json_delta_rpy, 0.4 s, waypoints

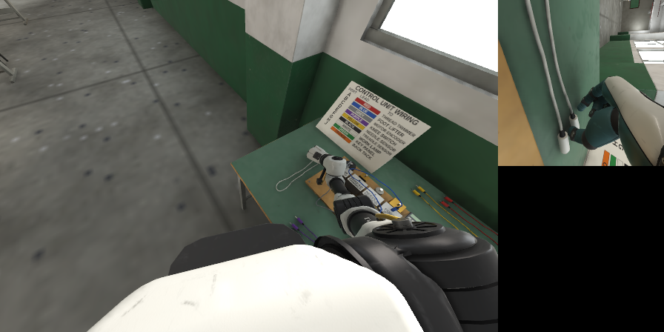R 517 -502 14, 43 -53 -73, 77 64 -1, 17, tips 15 24 125, 15 69 126, 6 44 74, -10 41 67, -22 39 60. Base. Head -12 57. Camera 59 -20 781, 53 -11 -84, -21 -98 0

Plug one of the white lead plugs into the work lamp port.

{"arm": {"position": {"x": 4.6, "y": 2.5, "z": -6.0}, "thumb": {"thumb_x": 0.1, "thumb_y": 0.0, "thumb_z": 0.0}, "index": {"index_x": -0.1, "index_y": 0.2, "index_z": 0.0}, "middle": {"middle_x": -0.1, "middle_y": 0.7, "middle_z": 0.0}, "ring": {"ring_x": 0.0, "ring_y": 0.1, "ring_z": 0.0}, "little": {"little_x": 0.1, "little_y": 0.1, "little_z": 0.0}}, "base": {"forward": -0.1, "left": 0.0, "turn_left": 0.0}}
